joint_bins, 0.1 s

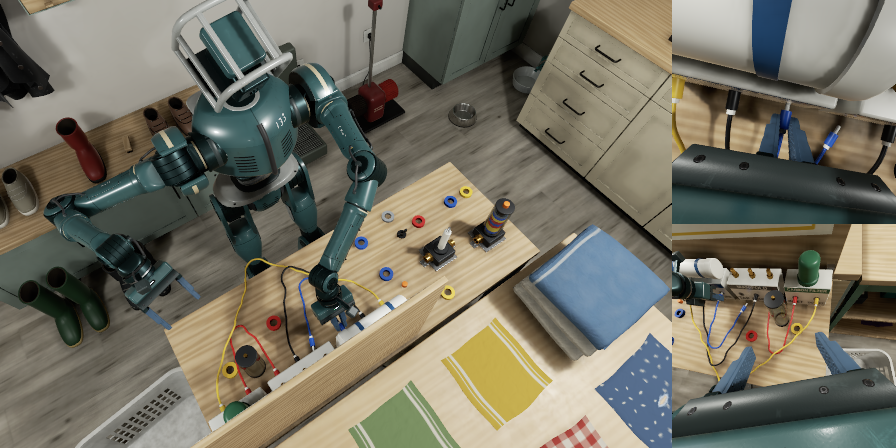R joints 127 112 -108 132 -91 72 4, 367 -393 269, 61 20 -76, 32 -95 0, 84. L joints 92 -7 -123 62 -94 55 75, 567 -60 55, 36 0 -93, -2 -100 0, 13. Torso joints 485. Base. Camera 862 -261 1264, -42 27 -87, 57 82 -1

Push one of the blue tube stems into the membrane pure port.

128 128 128 128 128 128 128 195 128 128 128 127 128 128 127 0 128 128 128 128
